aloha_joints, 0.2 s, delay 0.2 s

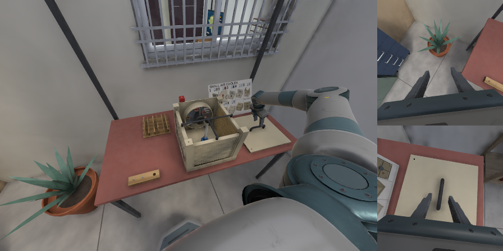R joints 73 73 -106 64 -107 62 105, 477 -827 106, -9 -40 -91, -98 20 0, 54. L joints 106 89 -98 137 -108 88 72, 460 484 374, 38 17 -91, 42 -91 0, 69. Torso joints 769. Base. Camera 123 -38 777, 61 -33 -72, -47 -88 0
[1.856, 1.549, -1.712, 2.384, -1.877, 1.529, 1.262, 0.54, 1.273, 1.272, -1.847, 1.123, -1.867, 1.089, 1.825, 0.42, 0.769, 0.000, 0.000, 0.000]

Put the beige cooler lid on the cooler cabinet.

[1.856, 1.548, -1.712, 2.385, -1.878, 1.530, 1.262, 0.54, 1.228, 1.243, -1.847, 1.053, -1.838, 1.042, 1.810, 0.42, 0.769, 0.000, 0.000, 0.001]
